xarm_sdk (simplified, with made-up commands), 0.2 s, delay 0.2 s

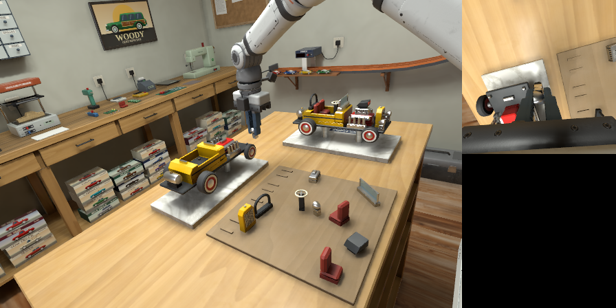R 690 -227 141, 3 -1 -100, -98 18 -3, 15. Camera 213 403 451, 62 -66 -43, -77 -62 -15
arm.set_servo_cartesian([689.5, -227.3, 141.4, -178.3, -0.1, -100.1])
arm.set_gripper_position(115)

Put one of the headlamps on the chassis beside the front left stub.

arm.set_servo_cartesian([744.0, -224.7, 152.6, -176.1, 4.8, -142.9])
arm.set_gripper_position(0)
